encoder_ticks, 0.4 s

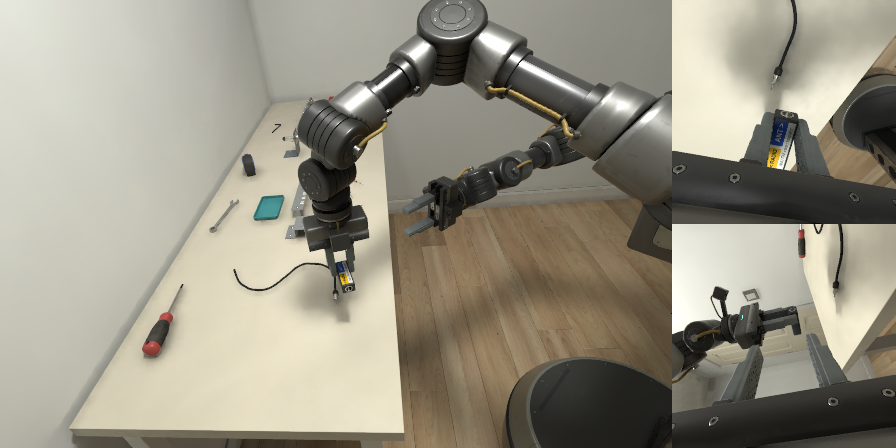R joints 57 -4 -84 81 -1 -2 -34, 482 306 125, 16 99 0, 0 0 -100, 50. L joints 114 -2 114 98 65 20 -35, 494 495 114, 1 0 -100, -48 -88 0, 24. Torso joints 651. Camera 49 812 606, 66 -48 -58, -65 -75 -13
2691,2004,1092,2972,2038,2020,1657,50,3342,2030,3340,3159,2782,2277,1654,24,651

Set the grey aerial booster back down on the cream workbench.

2690,2006,1092,2973,2038,2022,1656,50,3276,2142,3288,3075,2824,2247,1336,1,651
